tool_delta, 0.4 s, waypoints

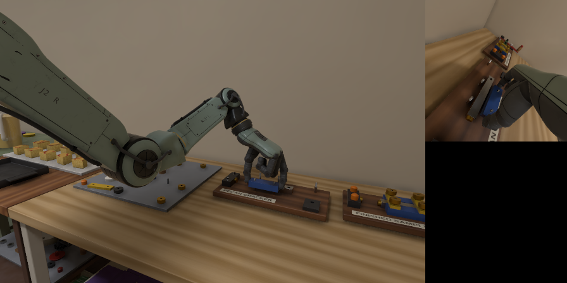R 158 301 718, 0 100 0, 89 0 -45, 57, tips 20 4 149, 19 108 150, 8 54 76, -13 52 67. Base. Camera 362, 0 24 97, 100 0 0

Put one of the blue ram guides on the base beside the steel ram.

R500500515500500498484t501521500i502480500m500499501r500500500 B500500500
